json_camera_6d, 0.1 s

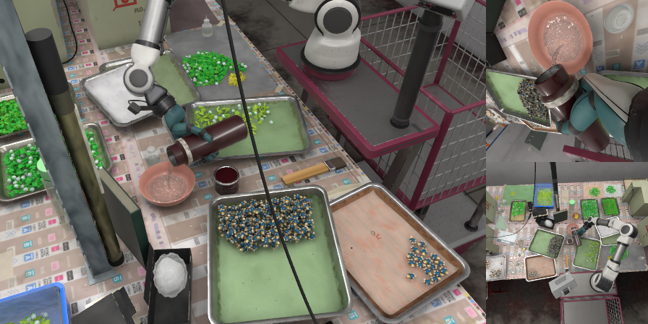R -83 -34 1127, 87 36 -35, -1 71 70, 44, tips 15 16 123, 21 73 125, 5 77 125, -13 83 121. Camera 887, 0 -71 -71
{"arm": {"position": [-0.083, -0.034, 1.127], "rotation": [-0.501, 0.604, -0.619, -0.015, 0.710, 0.704], "gripper": 0.044, "thumb": [0.015, 0.016, 0.123], "index": [0.021, 0.073, 0.125], "middle": [0.005, 0.077, 0.125], "ring": [-0.013, 0.083, 0.121]}}

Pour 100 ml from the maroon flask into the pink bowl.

{"arm": {"position": [-0.083, -0.034, 1.127], "rotation": [-0.501, 0.606, -0.617, -0.014, 0.707, 0.707], "gripper": 0.029, "thumb": [0.020, 0.053, 0.114], "index": [0.021, 0.052, 0.120], "middle": [0.005, 0.065, 0.121], "ring": [-0.012, 0.076, 0.120]}}
